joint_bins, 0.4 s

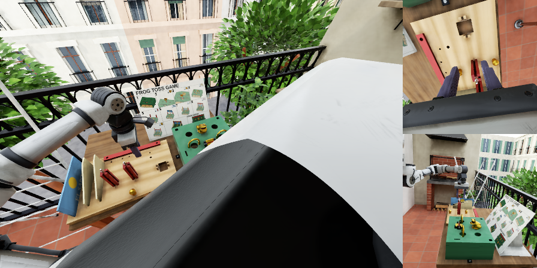R joints -48 100 79 120 76 94 38, 636 -95 206, 1 0 -100, -93 36 -1, 43. Torso joints 607. Base. Camera 228 -55 638, 49 -47 -73, -69 -72 0

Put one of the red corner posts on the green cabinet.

104 123 130 122 135 130 159 100 128 128 128 128
